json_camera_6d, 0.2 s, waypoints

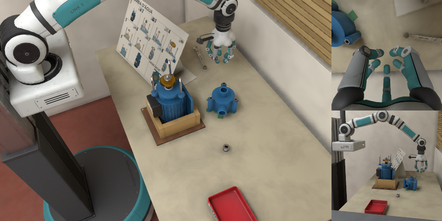R 234 -229 1247, 8 62 78, 56 -68 47, 33, tips 0 -25 147, 24 -8 146, 15 20 146, -14 20 147, -24 -8 147. Base. Camera 973, -8 -62 -78
{"arm": {"position": [0.234, -0.229, 1.247], "rotation": [-0.823, -0.403, 0.401, 0.563, -0.678, 0.473], "gripper": 0.033, "thumb": [0.000, -0.025, 0.147], "index": [0.024, -0.008, 0.146], "middle": [0.015, 0.020, 0.146], "ring": [-0.014, 0.020, 0.147], "little": [-0.024, -0.008, 0.147]}, "base": [0.000, 0.000, 0.000]}

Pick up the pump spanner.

{"arm": {"position": [0.213, -0.233, 1.279], "rotation": [-0.721, -0.507, 0.473, 0.689, -0.603, 0.403], "gripper": 0.033, "thumb": [0.000, -0.025, 0.147], "index": [0.024, -0.008, 0.146], "middle": [0.015, 0.020, 0.147], "ring": [-0.015, 0.020, 0.147], "little": [-0.023, -0.008, 0.147]}, "base": [0.000, 0.000, 0.000]}
